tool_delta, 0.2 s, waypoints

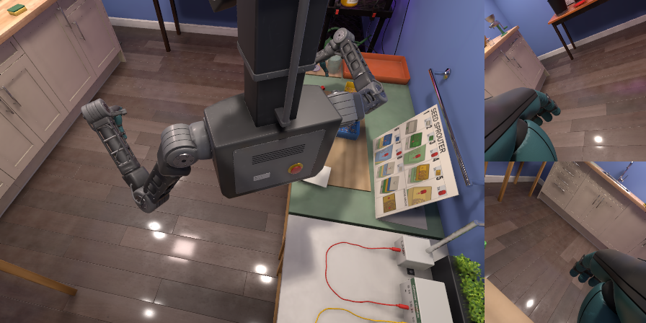R 348 877 1173, -1 100 1, -100 -1 3, 96, tips 15 -25 115, 21 117 117, 4 118 118, -13 119 114. L -525 845 809, 7 100 5, 31 3 -95, 96, tips 15 24 117, 21 -116 117, 4 -118 119, -13 -118 115. Base. Camera 1775, -1 81 59, 100 2 0

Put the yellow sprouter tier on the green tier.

R505446505501501508500t500500500i500500500m500500500r500500500 L500500500500500500500t500500500m500500500r500500500 B500500500
